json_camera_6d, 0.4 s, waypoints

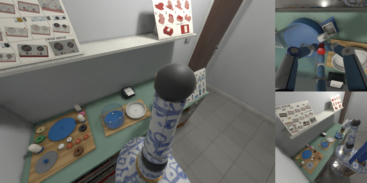R 181 139 750, 11 58 81, -99 8 7, 17, tips 0 -15 146, 14 9 146, -15 9 146. Base. Camera 1622, 0 -73 -69
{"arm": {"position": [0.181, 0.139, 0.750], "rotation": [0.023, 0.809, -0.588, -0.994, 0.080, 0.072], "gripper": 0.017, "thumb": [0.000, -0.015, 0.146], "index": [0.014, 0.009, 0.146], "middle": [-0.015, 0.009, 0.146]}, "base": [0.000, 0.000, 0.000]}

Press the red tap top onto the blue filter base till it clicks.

{"arm": {"position": [0.183, 0.163, 0.771], "rotation": [0.019, 0.788, -0.616, -0.997, 0.062, 0.049], "gripper": 0.001, "thumb": [0.000, -0.001, 0.139], "index": [-0.002, -0.001, 0.136], "middle": [0.003, -0.001, 0.135]}, "base": [0.000, 0.000, 0.000]}
